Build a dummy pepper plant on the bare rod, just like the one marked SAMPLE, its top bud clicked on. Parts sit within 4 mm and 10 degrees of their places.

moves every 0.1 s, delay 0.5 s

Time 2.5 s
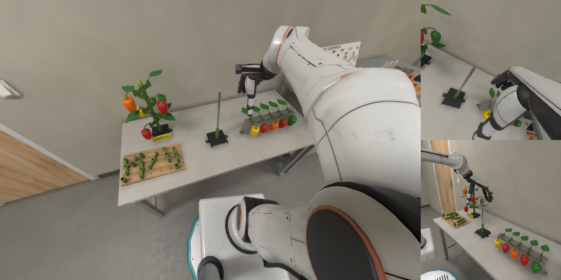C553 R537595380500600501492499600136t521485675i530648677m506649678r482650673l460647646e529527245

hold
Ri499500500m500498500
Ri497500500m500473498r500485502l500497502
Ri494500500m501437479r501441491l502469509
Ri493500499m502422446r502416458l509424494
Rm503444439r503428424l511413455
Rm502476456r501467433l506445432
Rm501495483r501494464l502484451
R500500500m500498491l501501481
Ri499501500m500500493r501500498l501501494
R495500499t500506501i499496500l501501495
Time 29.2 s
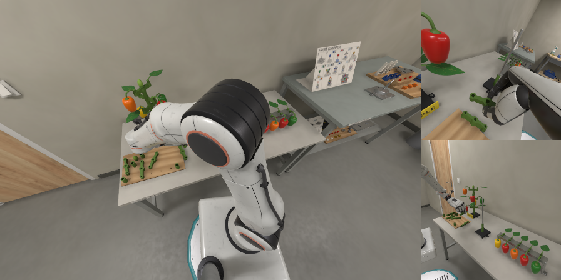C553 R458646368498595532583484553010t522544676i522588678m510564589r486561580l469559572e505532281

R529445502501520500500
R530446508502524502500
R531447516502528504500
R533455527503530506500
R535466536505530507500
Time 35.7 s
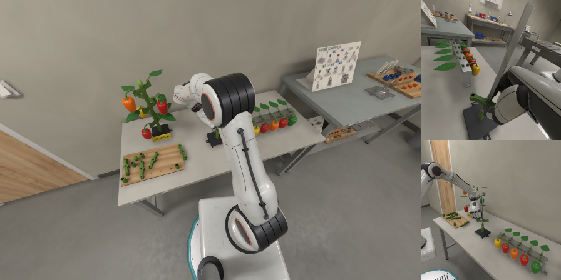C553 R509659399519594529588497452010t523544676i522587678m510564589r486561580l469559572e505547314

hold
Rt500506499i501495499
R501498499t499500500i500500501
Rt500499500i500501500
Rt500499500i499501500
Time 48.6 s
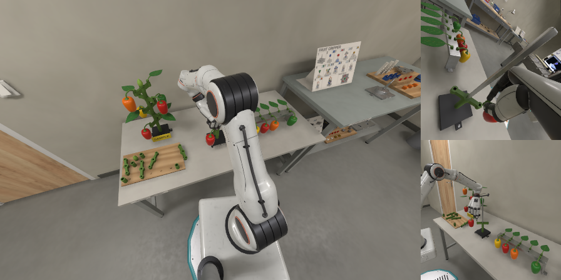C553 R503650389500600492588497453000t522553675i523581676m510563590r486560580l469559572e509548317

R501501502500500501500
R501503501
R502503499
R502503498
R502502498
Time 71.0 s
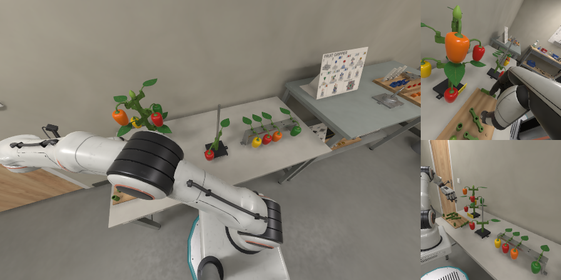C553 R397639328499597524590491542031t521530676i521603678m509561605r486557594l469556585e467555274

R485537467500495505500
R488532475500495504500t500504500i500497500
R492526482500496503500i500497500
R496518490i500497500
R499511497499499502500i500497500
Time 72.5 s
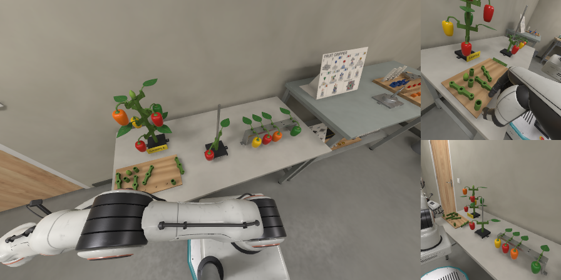C553 R377676293482594529582498557019t521539676i522596678m509562605r486557594l470556584e456570258

R501499502
hold
hold
hold
R498503503
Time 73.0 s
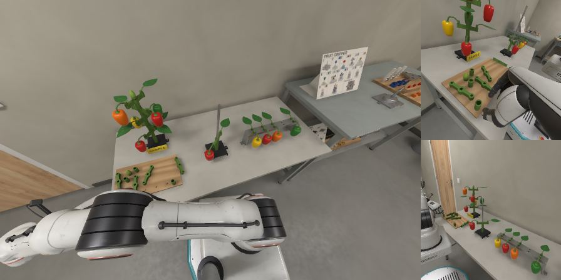C553 R377676293482594529582498557019t521538676i522595678m509562605r486557594l470556585e456570258

R495506507
R492509511
R491511512
R493512509
R497511505
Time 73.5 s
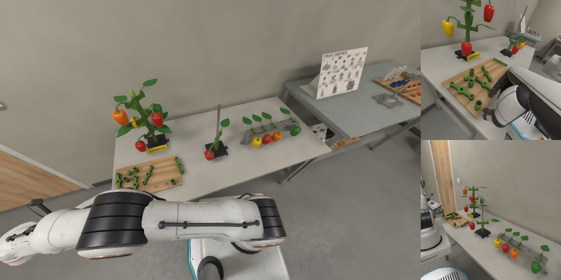C553 R376677294482594529582498557020t521538676i522595678m509562605r486557594l470556585e455571258

R500509502
R501508501
hold
R501501500
hold
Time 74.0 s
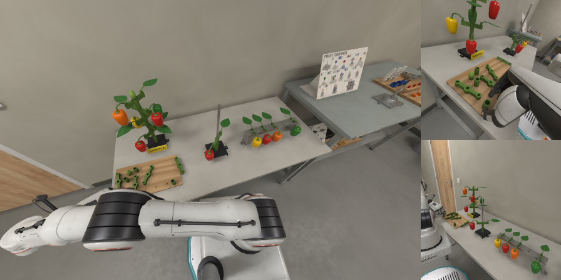C553 R373683299482594529582498557020t521538676i522595678m509562605r486557594l470556585e452578260

Rt500502501i500496500
Rt500504501i500494500
Rt500505500i500494500
Rt500506500i500494500
Rt500506500i501494500
Ri501494500
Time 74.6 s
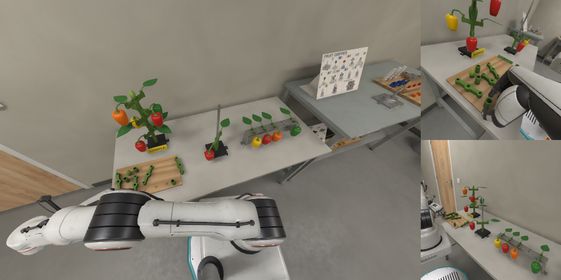C553 R373685299482594529582498557020t521538676i521595678m509562605r486557594l470556585e451579260

Rt500505500i501493500
Rt500504499i500495499
Rt501508497i501491497m500500496r500500497l501500497
Rt501513496i502487495m500499495r500500496
Rr500500496l501501496
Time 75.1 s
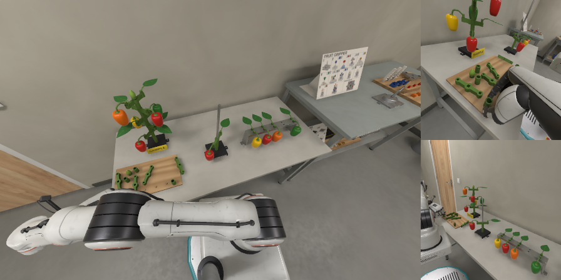C553 R373685299482594529582498557008t521545677i522586679m509562605r486557594l470556585e451579260

R501494500t501515496i502487496m500500495r500500496l501501496
R501489501m500500495r500500496
R501485500r500500496l501501497
R501484500m500500496r500501496l500501497
R501485500m500500496r500501496l500501497
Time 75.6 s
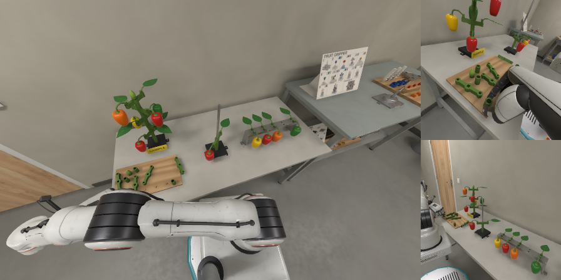C553 R373685299482594529582498557006t521546677i522584678m509562602r486557591l470556582e451579260

R501490501t502514496m500500496r500501496l500501497
R501495501m500500496r499501496l500501497
hold
Rm500501497r499502498l500501498
hold
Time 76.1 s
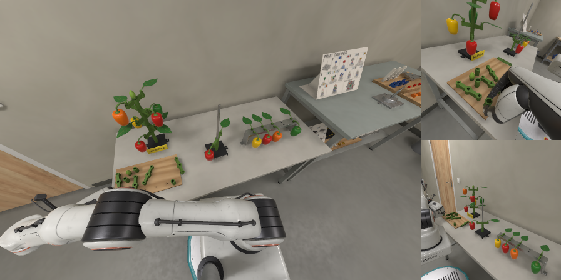C553 R373679299482594529582498557006t521546677i522584678m509562595r486558585l470558577e453575260

R501498500
R505493502500501500500m500501499r500502499
R512487506500502499500
R522481512499504498500
R531476518499506498500
R540471523499508498500
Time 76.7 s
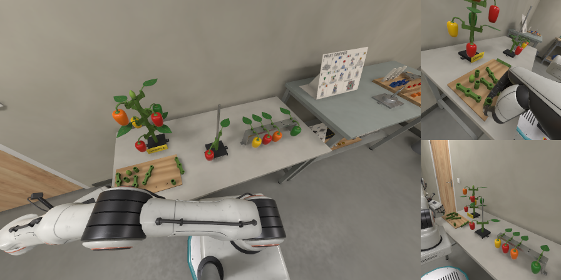C553 R373677299482594529582498557006t521546677i522584679m509563590r486560580l469559573e453574260

R546469526499510497500
R549467528499511497500
R549468528500510497500
R550468529500510497500
R550468529500511497500
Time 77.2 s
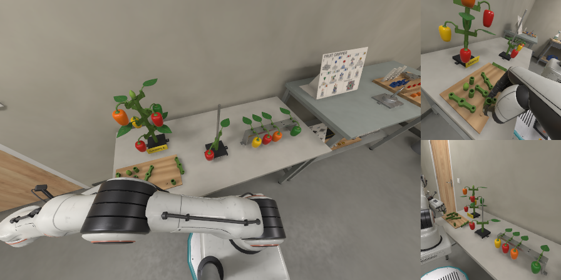C553 R384668305486595529586497552006t521546677i522584679m510564589r486561579l469559572e461562264

R549468529501511498500
R548468528501511498500
R549468528501510498500
R550467528501510498500
R550468527501510499500
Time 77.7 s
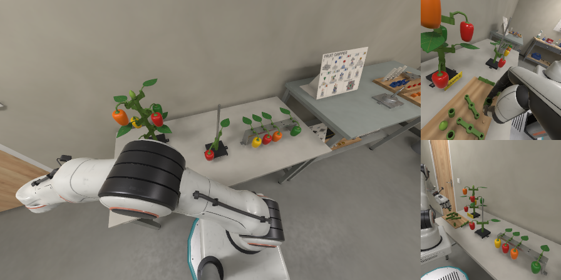C553 R413650321494595529594495534006t521547677i522584679m510564589r486561579l469559572e478545272

R549467527501510499500
R549467528501509499500
R548467527502509499500
R549467527502509499500
R549467526502508499500
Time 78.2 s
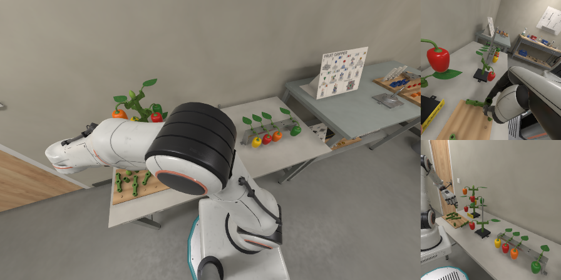C553 R439633336499595530598495517006t521547677i522584679m510564589r486561579l469559572e497534275

R549466526502508499500
R549465525502508500500
R549466525502507500500
R550465525502506499500
R548467523502505498500
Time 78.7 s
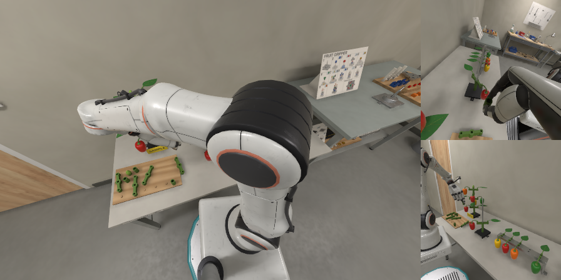C553 R463617349502595531600496504006t521547677i522584679m510564589r486561579l469559572e515528273

R545469520502504498500
R538475517502503498500
R531480515
R521488513501502498500
R513494509
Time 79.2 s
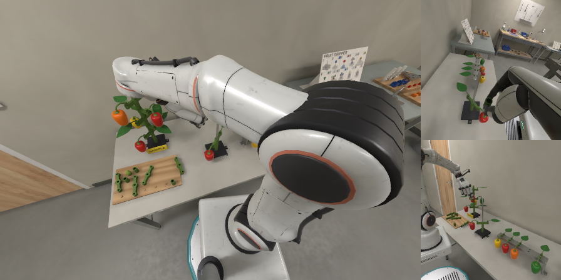C553 R489599362504595532600498492006t521547677i522584679m510564589r486561579l469559572e527526268

R506498505
hold
hold
R501500500501500500500
hold
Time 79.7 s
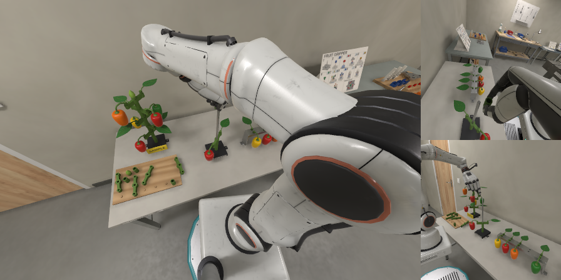C553 R506588370507594533599497488006t521547677i522584679m510564589r486561579l469559572e530526266

hold
hold
hold
hold
R501499499
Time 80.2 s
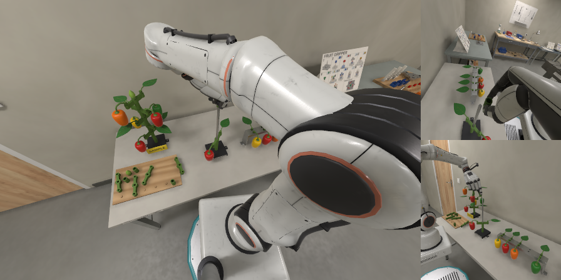C553 R507588370508594534599496488006t521547677i522584679m510564589r486561579l469559572e530526266

hold
R501500499
R501500499
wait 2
R501500501
R501500503
R501500505
R501500505
R501500505t503513497
R501500505
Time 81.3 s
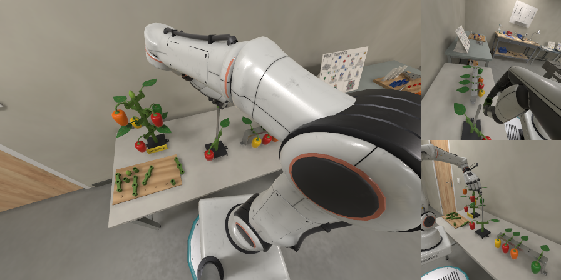C553 R507588370508594534599496488006t521547677i522584679m510564589r486561579l469559572e530526266

R501500505
R501500504500500501500
R501501503
R501503502
R502504501
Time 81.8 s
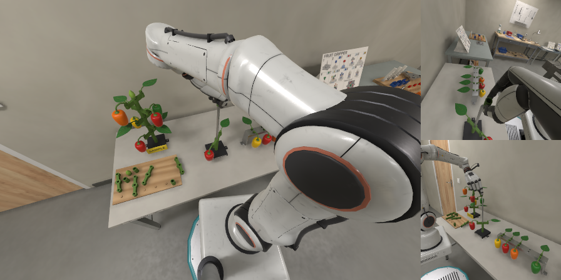C553 R507589373508594534599496488006t522546677i522584679m510564589r486561579l469559572e529526268

R502504500
R501504499
R501504499
R501503499
hold
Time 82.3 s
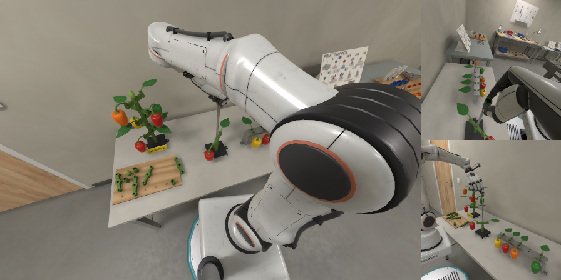C553 R507590375507594534599497488006t523546677i522584679m510564589r486561579l469559572e528526269

hold
R501507500t501514496
R501517500
R501530500
R501538499
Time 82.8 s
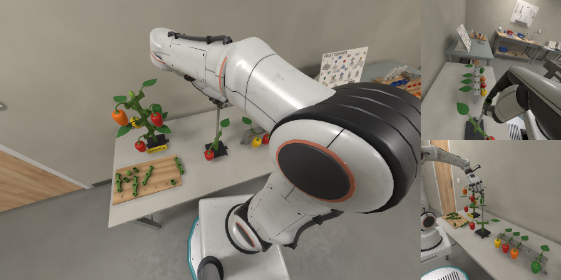C553 R507592375507594534599497488006t523546677i522584679m510564589r486561579l469559572e528526269

R501545499
R501546499
R501548499
R501547499
R501547498
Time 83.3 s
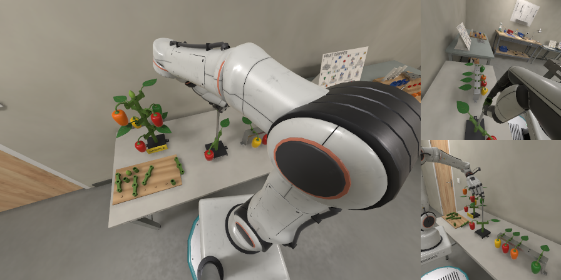C553 R507602375507594534599497488006t522546677i522584679m510564589r486561579l469559572e527526270

R501547498
R501545499
R501541499
R501534499
R501525499
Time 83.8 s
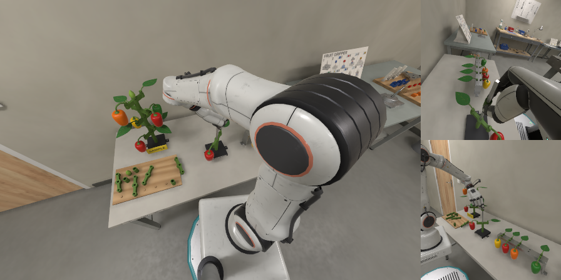C553 R507628375507594534599497488006t522546677i522584679m510564589r486561579l469559572e522527277

R501517499t500513496i502486495
R501510499
R501504499
hold
hold
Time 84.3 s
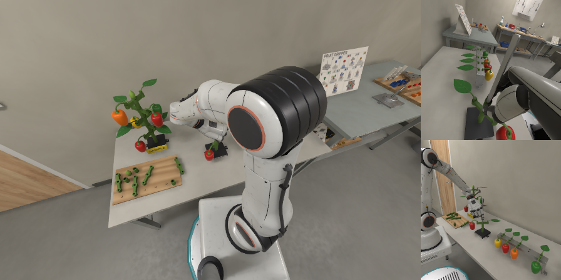C553 R507650375507594534599497487006t522546677i522584679m510564589r486561579l469559572e515530286

R501500499
Rt500508498i501493498
R501499499t500501500i500499500
Rt500499500i500501500
Rt500499500i500502500
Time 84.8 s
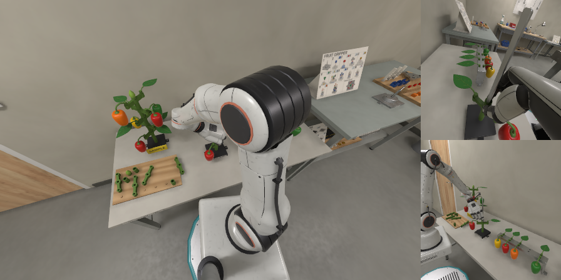C553 R507654375507594534599497488007t522546677i522583678m510564589r486561579l469559572e514531288

Rt500498500
Rt500498500i500503500
Rt500493500i499508500m500500503r500499502l500499502
Rt499500500i499502500m500498510r500497509l501497508
R500494497t499497500i499506500m500499507r500499507l500498505
R500487492t500493500i500508500m500496507r500499504l501497505
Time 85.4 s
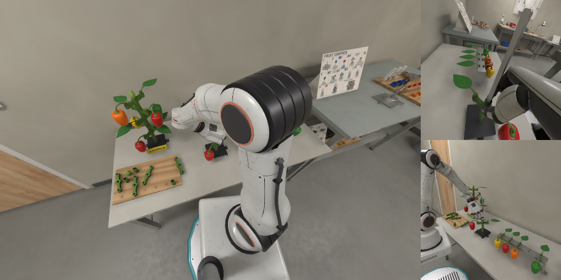C553 R507654375507594534599497488010t522544677i522585678m510564589r486561579l469559572e515531288

R499482486t500489500i500512500m499498506r500498505l501498504
R499481482r500497505
R496485483500499500500
R492490488500498500500m500501503r500500503l500500502
R483497492500496502500
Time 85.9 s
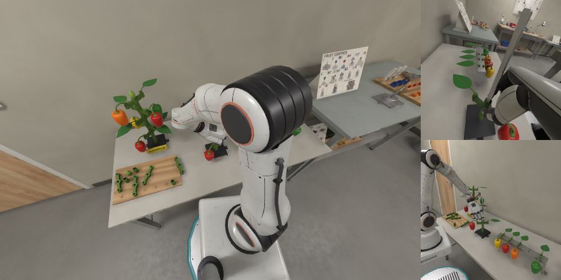C553 R507652374507594534599497488016t521540677i522592678m510562597r486559587l469557578e516530285

R471501493500493504500m500501502r500501502l500501502
R459505493499490505500m500501502
R449508493499487506500
R444511492499486508500m500501501
R443512491499486509500
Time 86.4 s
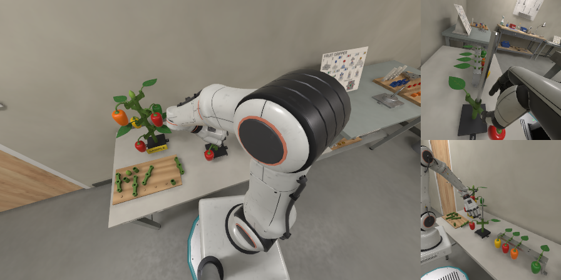C553 R503645367506594535599498490031t521530677i522603678m509560603r486556592l470555583e519528278

R443514489499487509500
R442515489499487509500
R443515489499487510500
R443516488498487511500
R444517488498487511500
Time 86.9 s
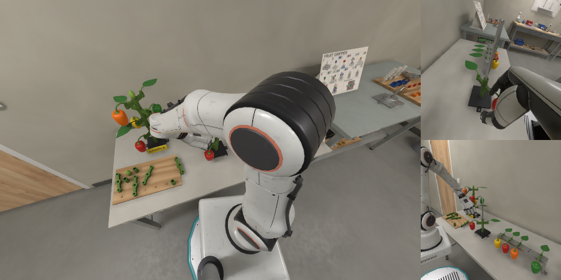C553 R477649363489594534599507511032t521529677i522603678m509561605r486557594l469555584e514529278

R445518489498488511500
R447517490499489510500
R449515491499489510500
R457511491499491509500
R464507493500494507500
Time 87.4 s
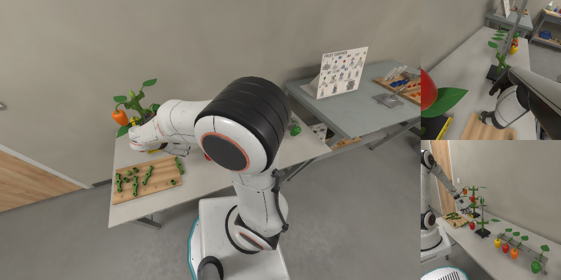C553 R444658357468591527592522532032t521529677i522603678m509562605r486557594l469555584e503532280

R474504494
R483502497500498502500
R492500498
R499500499
hold
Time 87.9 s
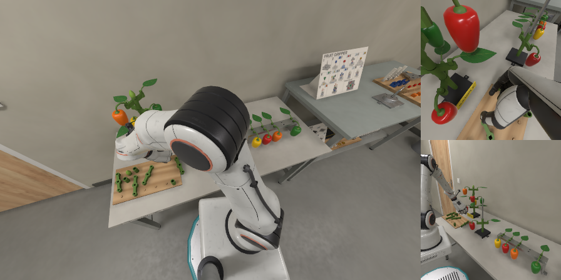C553 R417666352451585520581536547032t521529677i522603678m509562605r486557594l469556584e493537282

hold
hold
hold
B499498500
B496490500
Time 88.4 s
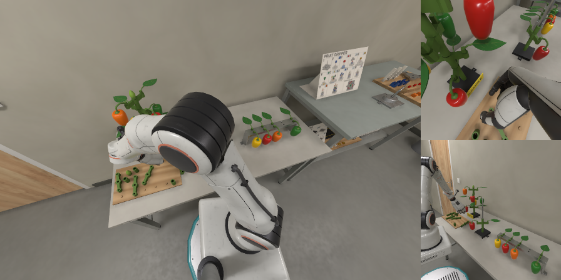C553 R410667350449584519579537549032t521529677i522603678m509562605r486557594l469556584e491538283

R501499500 B492477500
B488464500
B484453500
B482446499
B480442499
B480442500
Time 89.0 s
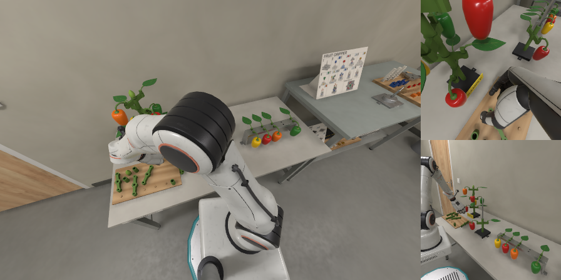C553 R410667350449584519579537549032t521529677i522603678m509562605r486557594l469556584e494538282

B482447500
B484454500
B488464500
B492476500
B496489499
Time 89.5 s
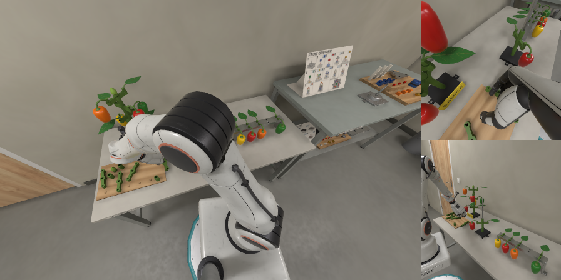C553 R410667351449584519579538549032t521529677i522603678m509562605r486557594l469556584e494538282

hold
hold
hold
hold
R497501503499500500500
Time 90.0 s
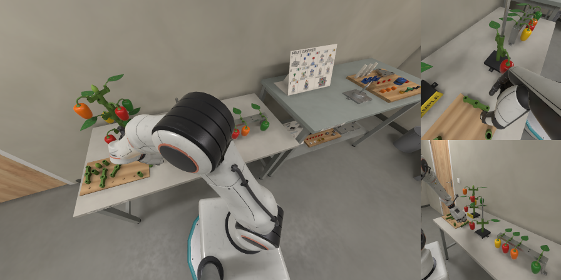C553 R409667350448583519578538549032t521529677i522603678m509562605r486557594l469556584e490538283

R492506507t500505500i500496500
R486513512t500504499i500497499
R482519516t500508499i500492499m500500498r500500498l501500498
R480519517501500500500t500502500i500498500m499500500r499500500l501500500
R482516515t500505499i500495499m500500499r500500499l501500499
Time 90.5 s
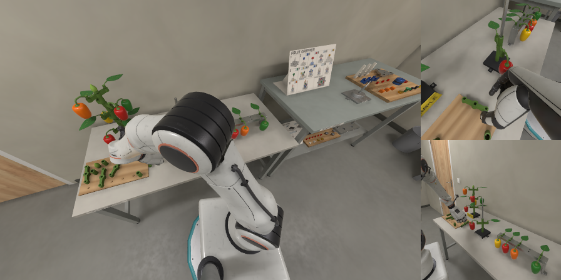C553 R410667351448584518579538549032t521529677i522603678m509562605r486557594l469555584e490539283

R487513510501500501500t500499500i499500500m500500501r500500501l500500501
R494510505
R499504502
hold
hold
